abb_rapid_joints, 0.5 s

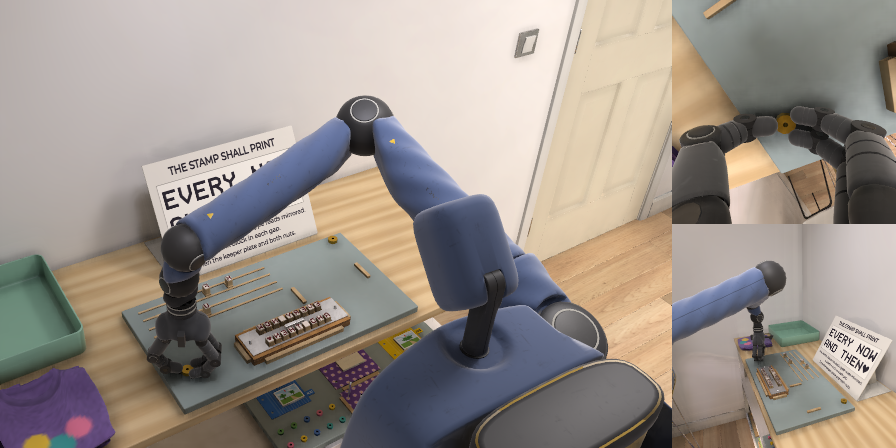R joints 110 -2 -110 101 -66 16 -48, 623 227 27, 0 0 -100, -47 -88 0, 13, tips 0 -19 158, 15 17 161, -15 17 160. Torso joints 550. Base. Camera -498 650 1310, 66 -46 -60, -54 -84 6
MoveAbsJ [110.5,-2.4,-109.8,101.0,-66.0,16.1,-48.4], vmax, fine, tool0;
g_MoveTo 13.2;
Set_thumb [0.0,-19.0,158.2];
Set_index [15.2,16.6,160.5];
Set_middle [-15.2,16.6,160.1];
Set_torso [550.5];
Set_base [0.0,0.0,0.0];

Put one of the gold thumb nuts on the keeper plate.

MoveAbsJ [112.7,-1.3,-108.5,101.9,-66.8,18.3,-47.4], vmax, fine, tool0;
g_MoveTo 0.0;
Set_thumb [0.0,-15.4,157.0];
Set_index [15.2,11.8,157.8];
Set_middle [-15.2,12.7,158.3];
Set_base [-0.1,0.0,0.0];
